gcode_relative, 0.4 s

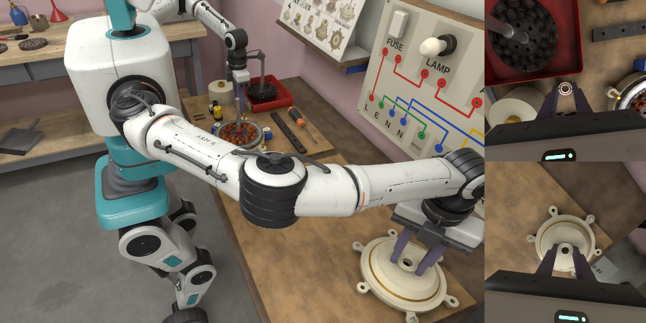R 491 -573 66, 0 0 -100, 54 -84 0, 39. L 395 180 26, 1 0 -100, -2 -100 0, 34. Base. Camera 67 -761 649, 25 70 -67, 94 -35 -2

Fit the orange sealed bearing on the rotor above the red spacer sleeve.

T1 G91 G1 X0.3 Y0.6 Z8.4 A0.0 B0.0 C0.0 S28.9
T2 G91 G1 X0.1 Y0.0 Z9.2 A0.0 B0.0 C0.0 S0.3
